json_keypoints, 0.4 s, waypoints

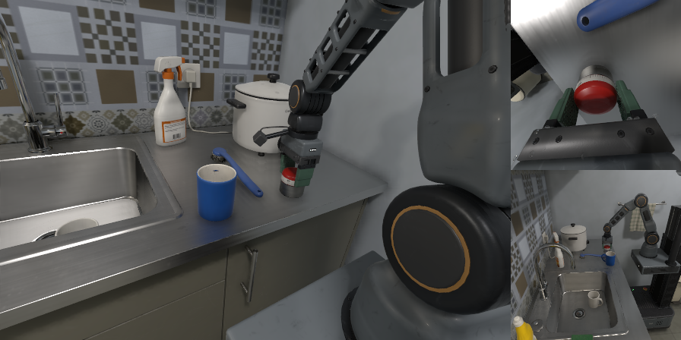R 416 -106 872, 0 -1 -100, 99 -15 0, 61. Camera 20 289 1155, 73 -51 -46, -53 -84 10
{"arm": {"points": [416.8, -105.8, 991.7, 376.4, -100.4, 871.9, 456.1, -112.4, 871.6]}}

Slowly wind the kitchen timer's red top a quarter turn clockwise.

{"arm": {"points": [417.2, -105.8, 983.1, 382.9, -94.9, 863.2, 450.1, -117.6, 862.9]}}
